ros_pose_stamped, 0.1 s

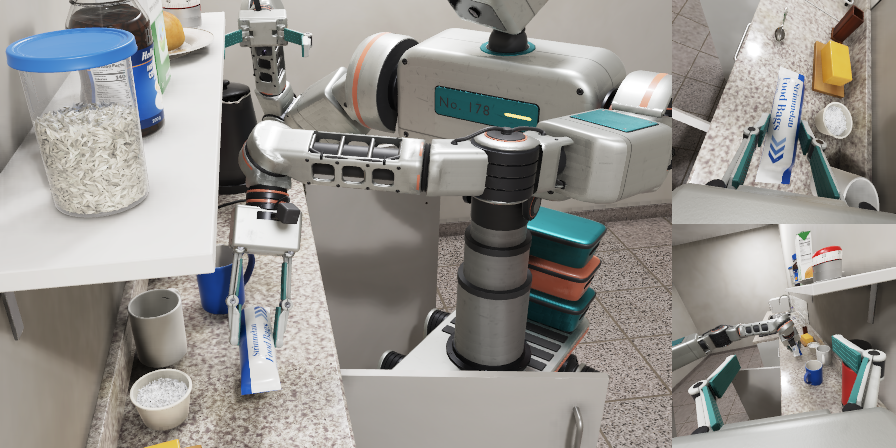R 341 -356 359, 73 68 -7, 68 -73 2, 144. L 725 -41 85, 51 28 -81, 71 -66 22, 49. Camera 1307 580 711, -69 -55 -47, -61 79 -3
right_pose: {position: {x: 0.3408, y: -0.3556, z: 0.3587}, orientation: {x: -0.678, y: -0.275, z: -0.638, w: 0.241}}
right_gripper: {position: 0.1439}
left_pose: {position: {x: 0.7250, y: -0.0406, z: 0.0852}, orientation: {x: -0.859, y: -0.410, z: -0.307, w: 0.017}}
left_gripper: {position: 0.0491}

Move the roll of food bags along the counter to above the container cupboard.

right_pose: {position: {x: 0.3407, y: -0.3557, z: 0.3587}, orientation: {x: -0.678, y: -0.275, z: -0.638, w: 0.241}}
left_pose: {position: {x: 0.7252, y: -0.0415, z: 0.1062}, orientation: {x: -0.858, y: -0.410, z: -0.309, w: 0.017}}
left_gripper: {position: 0.0404}
